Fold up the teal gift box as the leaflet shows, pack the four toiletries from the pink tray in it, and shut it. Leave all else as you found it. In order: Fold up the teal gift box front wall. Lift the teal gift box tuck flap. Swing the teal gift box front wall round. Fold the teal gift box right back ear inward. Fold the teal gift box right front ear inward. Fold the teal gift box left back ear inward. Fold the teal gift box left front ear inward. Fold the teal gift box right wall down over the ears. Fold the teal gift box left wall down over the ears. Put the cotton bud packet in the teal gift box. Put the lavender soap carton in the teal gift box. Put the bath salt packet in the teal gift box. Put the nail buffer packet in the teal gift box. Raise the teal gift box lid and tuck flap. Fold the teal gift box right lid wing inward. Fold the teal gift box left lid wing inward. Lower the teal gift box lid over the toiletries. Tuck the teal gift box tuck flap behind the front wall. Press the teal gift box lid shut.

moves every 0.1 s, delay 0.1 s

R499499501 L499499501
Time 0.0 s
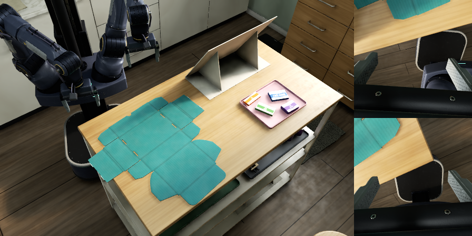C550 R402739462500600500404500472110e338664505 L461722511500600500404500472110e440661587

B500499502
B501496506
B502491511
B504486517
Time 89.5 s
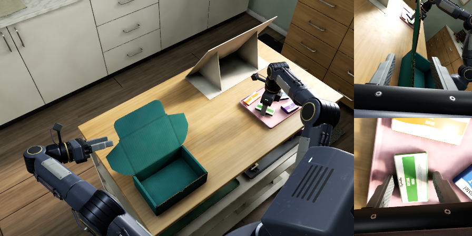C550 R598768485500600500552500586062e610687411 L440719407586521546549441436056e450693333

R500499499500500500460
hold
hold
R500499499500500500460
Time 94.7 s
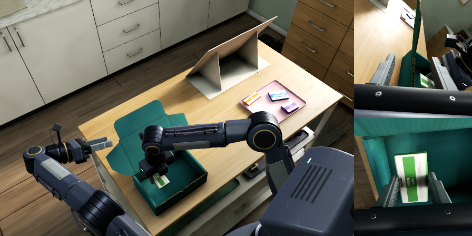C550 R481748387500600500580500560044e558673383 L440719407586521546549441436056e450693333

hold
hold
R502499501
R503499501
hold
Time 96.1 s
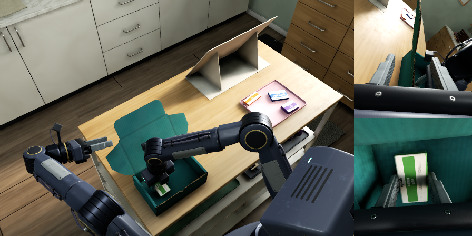C550 R481767388500600500580500560044e553677386 L440719407586521546549441436056e450693333

hold
hold
hold
hold
hold
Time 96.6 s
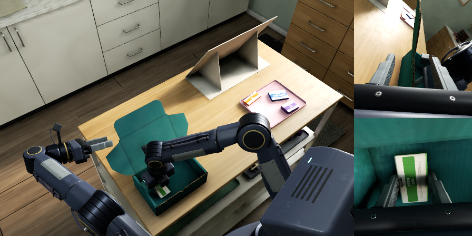C550 R482768388500600500580500560044e553677386 L440719407586521546549441436056e450693333

hold
hold
hold
R502476499
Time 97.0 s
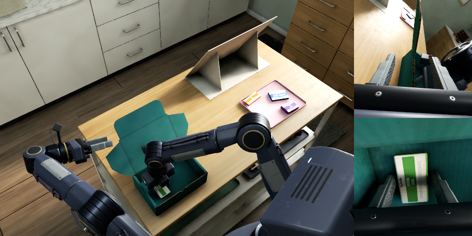C550 R482769387500600500580500560056e553678386 L440719407586521546549441436056e450693333

R503455499
R507450500
R514458505500501500506e519490499
R525472513e526490504
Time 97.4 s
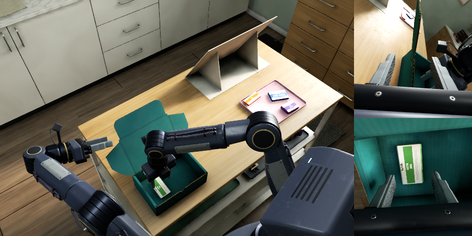C550 R484750388500600500580500560056e561672384 L440719407586521546549441436056e450693333

R536485521500501500512
R545492526
R547496528500501500506
R546497528
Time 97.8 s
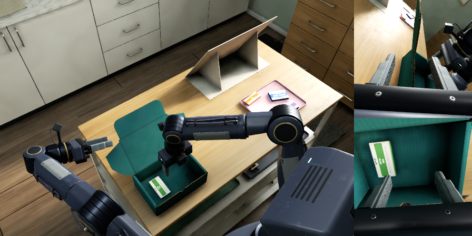C550 R501746399500600500581500559074e576667385 L440719407586521546548441436056e450693333

R548497528500501499506
R548497528
R548497529500501500505
R546498528
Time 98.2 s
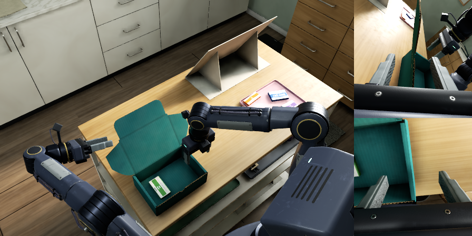C550 R521745411500600500582500558085e592664384 L440719407586521546548441436056e450693333

R546499529
R546500530500501499500
R545502530
R544503531500501500500
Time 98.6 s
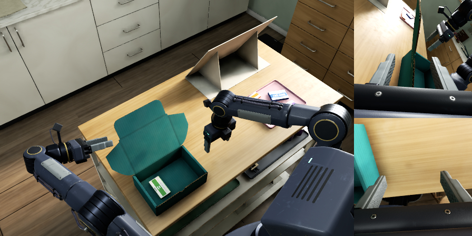C550 R540745424500600500582500557085e602663382 L440719407586521546549441436056e450693333

R545503532500501500500
R545503532
R544503532501501500500
R543503531
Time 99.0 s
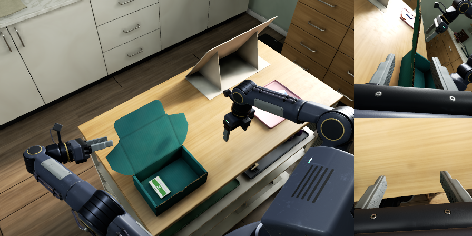C550 R559747438500600500583501556085e608664381 L440719407586521546549441436056e450693333

R545503532501501499500
R545503532500501499500
R544503531
R544503531500501500500
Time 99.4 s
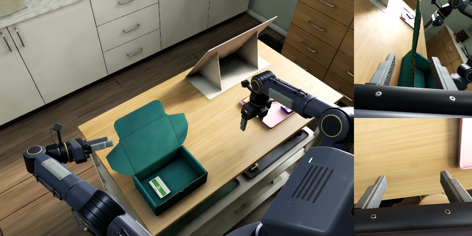C550 R578748452500600499583500555085e610666384 L440719407586521546549441436056e450693333

R543503530
R544503531501501500500
R544503531501501500500
R545503532
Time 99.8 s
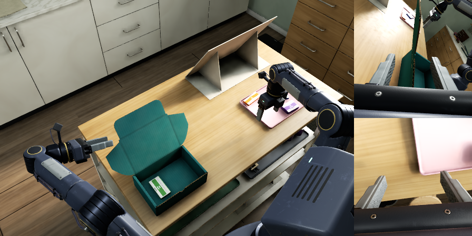C550 R596750466500600500584500554085e612670391 L440719407586521546549441436056e450693333

R545503532500502500500
R543503531e509523526
R543503531
R544504531501501499500
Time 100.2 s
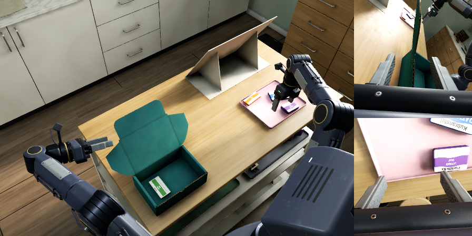C550 R615751480499600499585501553085e615680402 L440719407586521546549441436056e450693333

R540503529
R526502517
R509500505
L500499498
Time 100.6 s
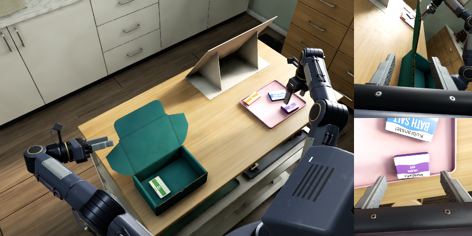C550 R627752488500600500585500552085e617689410 L440719407586521546549441436056e450693333

hold
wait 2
R499499499
R498498499
hold
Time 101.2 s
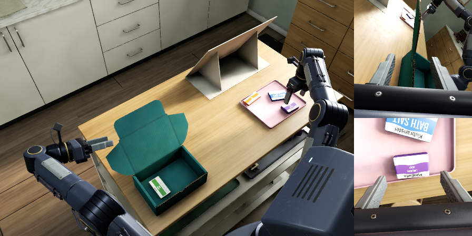C550 R626752488500600500585500552085e617688410 L440719407586521546549441436056e450693333

hold
hold
R500514498
R500528498
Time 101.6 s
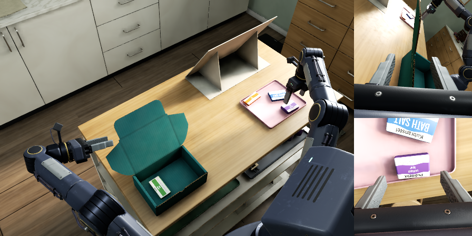C550 R626754488500600500585500552085e617688410 L440719407586521546549441436056e450693333

R500529498
R500524499
R500519499
R500514499
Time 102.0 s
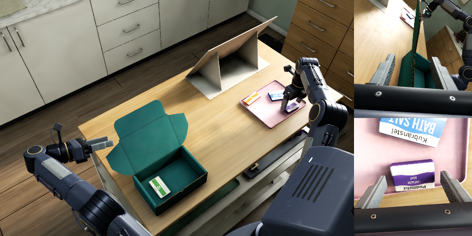C550 R626766488500600500585500552085e618690411 L440719407586521546549441436056e450693333

R500507498
hold
hold
R500499499500500501460
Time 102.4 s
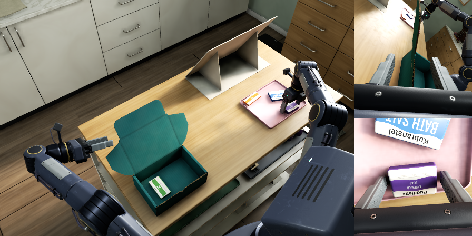C550 R626768488500600500585500552085e618691411 L440719407586521546549441436056e450693333

R500499499500500501460
R500499499500500500460
R500499499500500500460
R500499499500500500490
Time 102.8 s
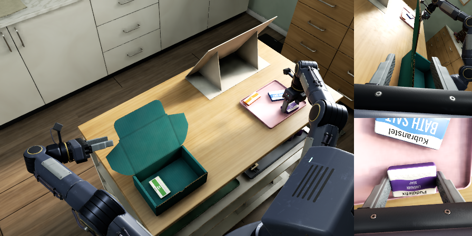C550 R626768488500600500586501552069e618691411 L440719407586521546549441436056e450693333

R500499499500500500490
R500499499500500500490
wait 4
R495479496
R490460491500499500500
R482453485
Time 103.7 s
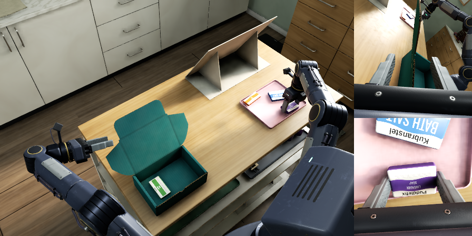C550 R624762487500600500585501552069e617687409 L440719408586521546549441436056e450693333

R474460480
R468468477500499500500
R465477474
R461486471
